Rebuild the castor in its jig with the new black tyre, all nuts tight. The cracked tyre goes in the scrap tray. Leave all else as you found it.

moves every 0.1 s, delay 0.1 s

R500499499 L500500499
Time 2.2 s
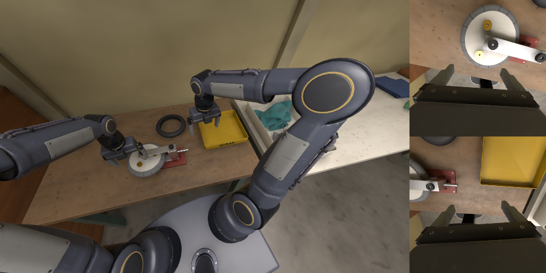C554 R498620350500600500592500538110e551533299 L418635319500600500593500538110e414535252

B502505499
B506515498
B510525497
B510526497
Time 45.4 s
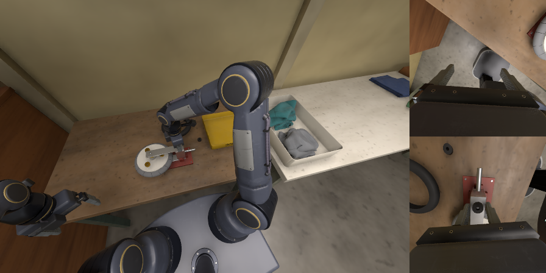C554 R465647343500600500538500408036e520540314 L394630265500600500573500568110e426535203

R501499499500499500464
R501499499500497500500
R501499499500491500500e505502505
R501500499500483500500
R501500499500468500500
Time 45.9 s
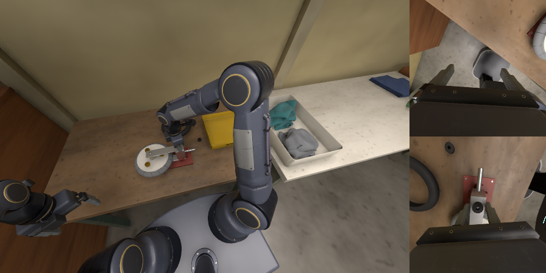C554 R465646343500600500547500412026e521541315 L394630265500600500573500568110e426535203

R501500499500453500500
R501500499500444500500
R501500499500443500500
R501500499499442500500
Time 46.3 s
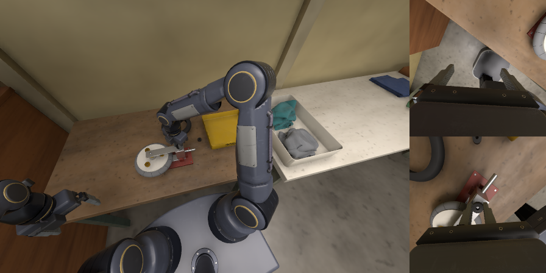C554 R465646343500600501592500461024e525543319 L394630265500600500573500568110e426535203

R501500499499442500500
R501500499500443500500e511509515
R501500500500442500500
R501500500500442500500
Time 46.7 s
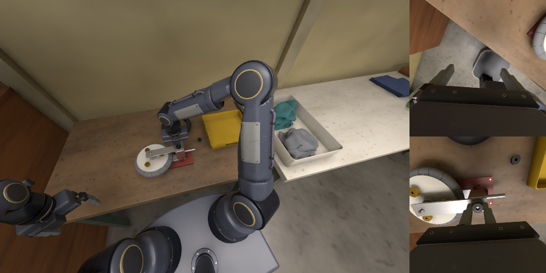C554 R465646343500600500594500533024e528545324 L394630265500600500573500568110e426535203

R501500499500442500500
R501500499500443500500
R501500499500443500500
R501500499500443500500e508513513
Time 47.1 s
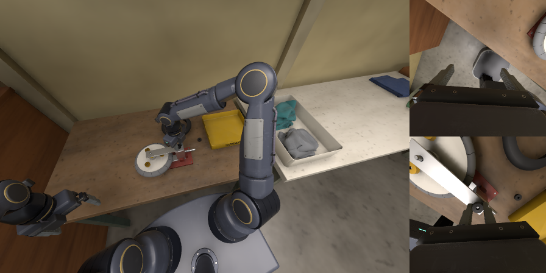C554 R465647343500600500529500596024e533550330 L394630265500600500573500568110e426535203

R501500499500443500500
R501500499500442500500
R501500499500442500500
R501500499500442500500
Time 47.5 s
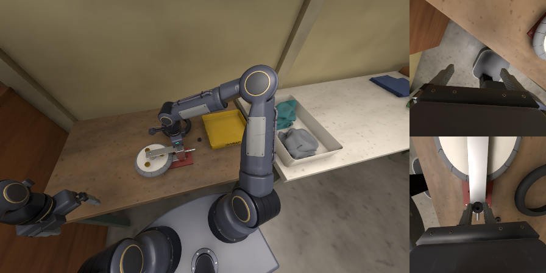C554 R465646343500600500449500586024e536555334 L394630265500600500573500568110e426535203

R501500499500442500500e506515513
R501500499500442500500
R501500499500443500500
R501500499500443500500e505516511
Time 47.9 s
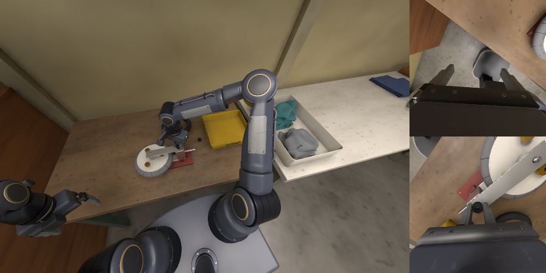C554 R465646343500600500404500528024e539560338 L394630265500600500573500568110e426535203

R501500499500443499500
R501500499500442500500
R501500499500446500500e504515510
R501500499500466500500
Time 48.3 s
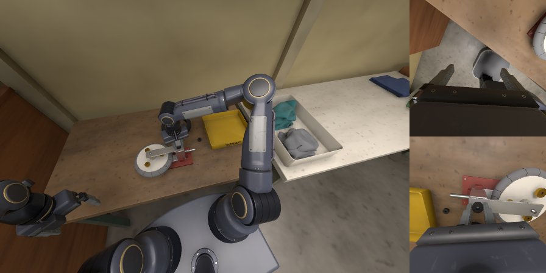C554 R465646343500600500420500440024e541567343 L394630265500600500573500568110e426534203

R501500499500487500500
hold
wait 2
R501500499500501500512
R501500499500503500500
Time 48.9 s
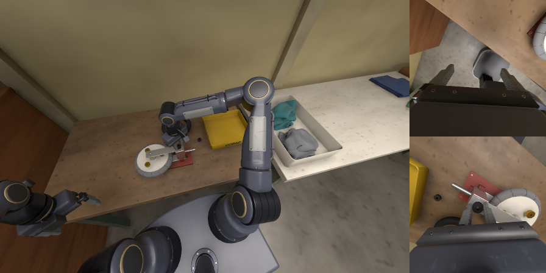C554 R465646343500600500434500425024e541568344 L394630265500600500573500568110e426535203

R501500499500508500500
R501499499501516500500
R501499499501533500500
R500499500500548500500e496489493
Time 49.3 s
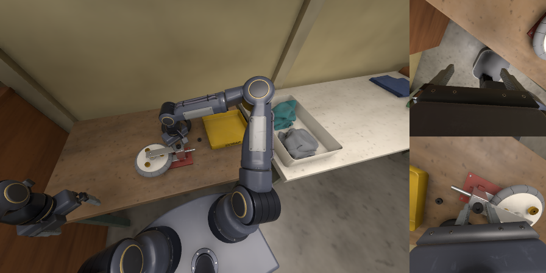C554 R465646343500600500422500438036e540566342 L394630265500600500573500568110e426535203

R500499500500556500500
R500499500500557500500
R501499499500557500500
R501499499500559500500e495488490
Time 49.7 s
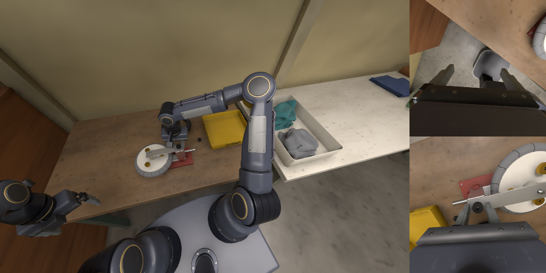C554 R465647343500600500400500502036e539561340 L394630265500600500573500568110e426535203

R501499499500557500500
R501500499500558500500
R500499499501558500500
R501499499501558500500
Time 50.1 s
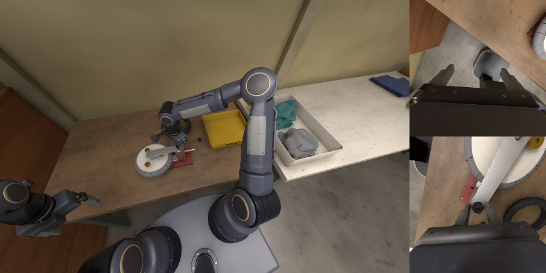C554 R465646343500600500435500576036e536556335 L394630265500600500573500568110e426535203

R501499500500557500500e494490491
R501500500500558500500
R501500499500557500500
R500499499500556500500
